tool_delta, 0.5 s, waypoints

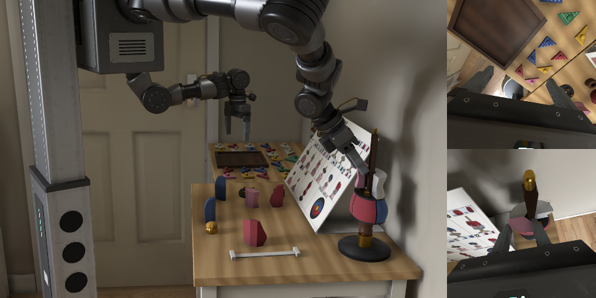R 335 341 1100, 59 80 5, 8 0 -100, 42. L 54 414 1724, 0 100 0, 53 0 -85, 110. Base. Camera 556, 0 26 96, 100 -1 0

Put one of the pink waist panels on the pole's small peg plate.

R493500509500500500495 L500500500 B500500500
